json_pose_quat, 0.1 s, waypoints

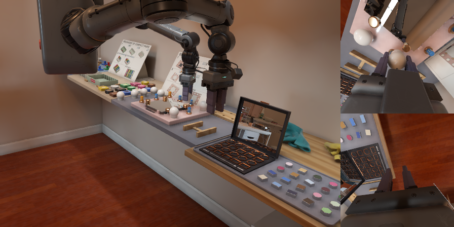R 431 -370 243, 0 0 -100, -95 -32 0, 30. L 561 194 108, -1 0 -100, 66 75 0, 46. Base. Camera -4 -1192 543, 31 89 -33, 95 -31 5
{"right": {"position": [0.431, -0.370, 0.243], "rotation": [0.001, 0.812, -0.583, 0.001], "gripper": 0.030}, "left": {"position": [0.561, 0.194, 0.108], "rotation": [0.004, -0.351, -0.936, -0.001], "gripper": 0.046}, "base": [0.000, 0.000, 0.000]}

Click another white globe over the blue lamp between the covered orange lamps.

{"right": {"position": [0.430, -0.371, 0.241], "rotation": [0.000, 0.812, -0.583, 0.002]}, "left": {"position": [0.568, 0.169, 0.098], "rotation": [-0.002, -0.367, -0.930, 0.001], "gripper": 0.037}}
